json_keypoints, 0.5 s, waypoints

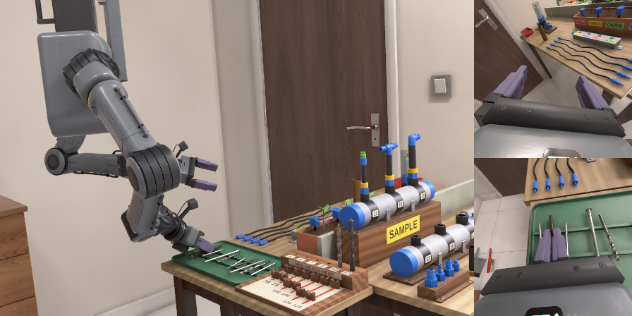R 304 -104 804, 67 44 -60, 55 -84 0, 6. L 375 181 957, 94 -1 -35, -19 -85 -50, 94. Base. Camera 143 -1583 1294, 18 97 -15, 98 -19 -7
{"right": {"points": [223.6, -156.0, 875.8, 296.8, -92.6, 803.7, 311.2, -114.8, 803.8]}, "left": {"points": [262.6, 182.3, 998.6, 364.1, 132.7, 928.8, 386.1, 229.2, 985.3]}, "base": [0.0, 0.0, 0.000]}

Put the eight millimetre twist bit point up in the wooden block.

{"right": {"points": [244.9, -183.2, 918.8, 323.2, -126.5, 846.9, 330.1, -144.8, 842.7]}}
